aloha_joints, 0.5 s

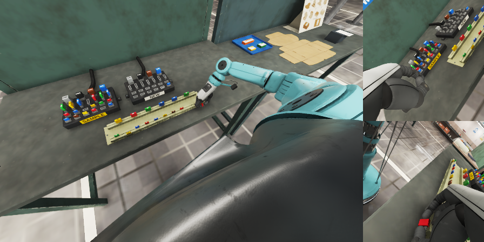R joints 22 65 -28 84 105 -73 -86, 391 -402 0, 0 0 -100, 13 99 0, 6, tips 18 31 106, 18 61 108, 6 44 69. L joints 78 93 -61 139 85 -63 25, 365 303 238, 0 0 -100, -91 42 0, 0, tips 33 -78 95, 29 -110 121, 6 -40 64. Torso joints 345. Base. Camera 111 -42 528, 43 -33 -84, -61 -80 0
[1.362, 1.623, -1.063, 2.432, 1.476, -1.095, 0.436, 0.00, 0.033, -0.078, 0.095, 0.029, -0.110, 0.121, 0.006, -0.040, 0.064, 0.389, 1.140, -0.484, 1.470, 1.827, -1.275, -1.503, 0.06, 0.018, 0.031, 0.106, 0.018, 0.061, 0.108, 0.006, 0.044, 0.069, 0.345, 0.000, 0.000, 0.000]

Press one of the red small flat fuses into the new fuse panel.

[1.362, 1.623, -1.063, 2.432, 1.476, -1.095, 0.436, 0.00, 0.033, -0.078, 0.095, 0.029, -0.109, 0.121, 0.005, -0.040, 0.064, 0.002, 1.331, -0.292, 1.659, 1.998, -0.907, -1.728, 0.04, 0.017, 0.032, 0.105, 0.019, 0.058, 0.107, 0.006, 0.044, 0.069, 0.345, 0.000, 0.000, 0.000]
